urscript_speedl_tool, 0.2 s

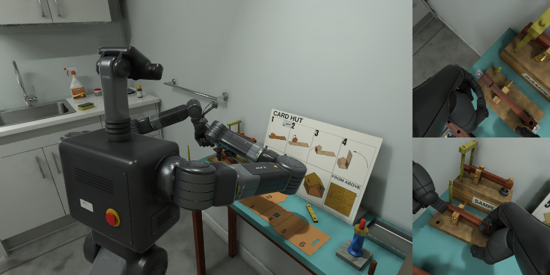R 52 540 998, -22 93 29, 79 -1 62, 17, tips 15 24 125, 15 70 126, 6 44 74, -10 40 66, -21 39 60. L 11 538 1085, 45 79 -42, 18 -54 -82, 0, tips 18 -40 106, 19 -51 108, 7 -43 68, -10 -42 60, -21 -40 55. Base. Camera 623, -2 41 91, 100 5 0

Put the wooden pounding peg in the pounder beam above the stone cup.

speedl(in_tool([0.110, -0.199, -0.013, 0.07, -0.82, -0.17]), a=5) # right
rq_move(209) # right
set_thumb([0.000, 0.000, 0.000]) # right
set_index([0.000, 0.000, 0.000]) # right
set_middle([0.000, 0.000, 0.000]) # right
set_ring([0.000, 0.000, 0.000]) # right
set_little([0.000, 0.000, 0.000]) # right
speedl(in_tool([0.041, -0.048, -0.051, -0.28, -0.57, 0.68]), a=5) # left
rq_move(254) # left
set_thumb([0.000, 0.000, 0.000]) # left
set_index([0.000, 0.000, 0.000]) # left
set_middle([0.000, 0.000, 0.000]) # left
set_ring([0.000, 0.000, 0.000]) # left
set_little([0.000, 0.000, 0.000]) # left
set_base([0.000, 0.000, 0.00])
